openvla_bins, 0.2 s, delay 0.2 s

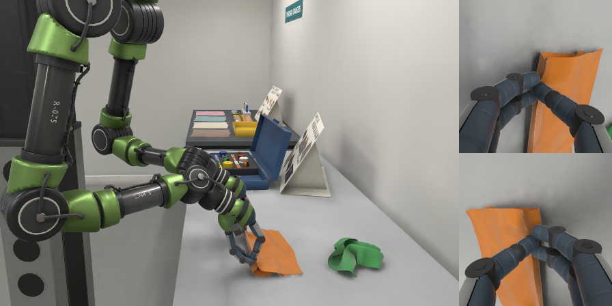R 52 256 1008, 31 92 25, -95 33 -1, 0, tips 0 -5 145, 12 5 147, -12 1 146. L 36 212 1184, 31 92 26, 95 -32 1, 0, tips 0 5 145, 12 -4 147, -12 -4 147. Base. Camera 1351, 1 -97 -24

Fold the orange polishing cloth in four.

127 110 123 126 124 143 0 128 128 128 128 128 128 128 128 128 128 109 123 127 124 141 0 128 128 128 128 128 128 128 128 128 128 128 128
